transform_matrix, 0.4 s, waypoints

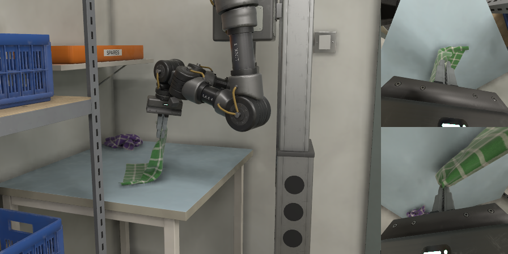R 385 -135 952, 26 9 -96, 16 98 14, 2. L 314 123 953, 18 -7 -98, 93 34 14, 2. Base. Camera -79 1489 1236, 21 -96 -18, -98 -21 -1
right matrix: -0.953 0.158 0.260 0.385 0.188 0.978 0.094 -0.135 -0.239 0.138 -0.961 0.952; gripper: 0.002
left matrix: -0.324 0.929 0.176 0.314 0.937 0.341 -0.073 0.123 -0.128 0.142 -0.982 0.953; gripper: 0.002
base: 0.000 0.000 0.000

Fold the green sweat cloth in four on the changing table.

right matrix: -0.953 0.158 0.260 0.385 0.187 0.978 0.091 -0.136 -0.240 0.136 -0.961 0.952
left matrix: -0.316 0.932 0.176 0.314 0.940 0.333 -0.075 0.125 -0.128 0.142 -0.982 0.952; gripper: 0.005
